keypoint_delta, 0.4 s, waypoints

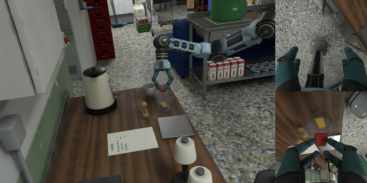R 70 558 1097, -5 90 -44, 99 0 -12, 28, tips 19 -22 131, 19 22 131, -19 14 129, -19 -12 129. L 473 369 705, 0 100 0, -80 0 60, 112, tips 19 66 131, 19 -66 131, -19 -66 131, -19 66 131. Camera 690, -5 46 89, 100 10 0

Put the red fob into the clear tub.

R500521502515500499485500503t500504500i499493498m500501501r500499500 L500500500500500500500500500
